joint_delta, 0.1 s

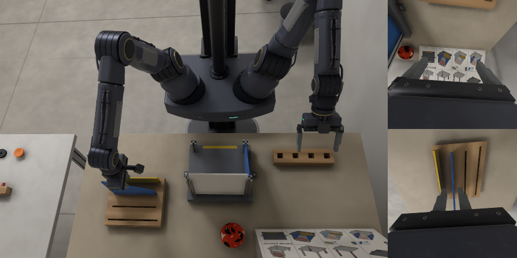R joints -9 29 -25 88 -9 61 80, 495 -320 1034, 0 0 -100, 100 2 0, 25. L joints -10 -11 -29 133 -28 19 -3, 380 334 1067, 58 0 -82, -1 100 0, 110. Torso joints 574. Base. Camera 821 32 2072, -45 -10 -89, -4 99 -9

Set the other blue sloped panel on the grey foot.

R512515498503505476499500 B500500500
